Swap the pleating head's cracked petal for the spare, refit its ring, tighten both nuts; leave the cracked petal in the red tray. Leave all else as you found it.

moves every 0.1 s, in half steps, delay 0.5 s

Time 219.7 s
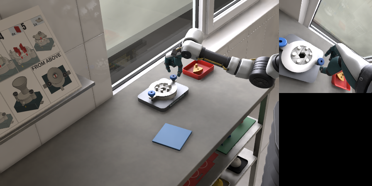C536 R529719598500600500432500573027t514518624i515576625m506544574r490540566l478539560e611688536

R499526495
R500520496502492501500i500499500
R501510498502460501500t501510499i501490498m500500499r500500499l501500499
R503502499500426500500t500503500i500497500m499500500r500501500l501500500
R503496499500408500500t501514498i501487498m500500499r500500499l500500499
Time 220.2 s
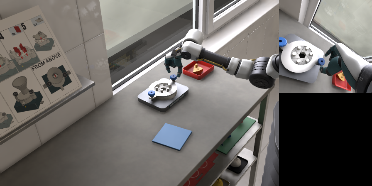C536 R529720598500600500432500574027t514518624i515576625m506544574r490540566l478539560e610688536

R503494499499404502500t500498501i500502501m500500501r500500501l500500501
R501494498499406502500
R501494498499410502500t499494501i499505501
R499492495499430502500t500497500
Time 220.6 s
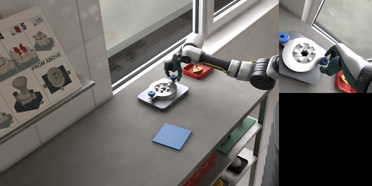C536 R528725598500600500425500567024t515520624i515573625m506544574r490540566l479539559e612689536

R500492496501462503500t500499500i500501500
hold
R504494498500498500500
R504494498t500506500i500494500
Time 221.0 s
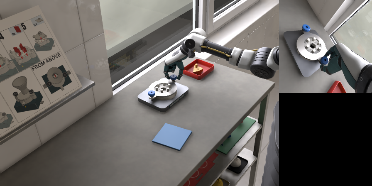C536 R529726598501600500401501510019t515523624i516571625m506543574r490540566l479539560e612681545

hold
Rt500505500i500494500
Rt500505500i500496500
Rt500501499i500497499
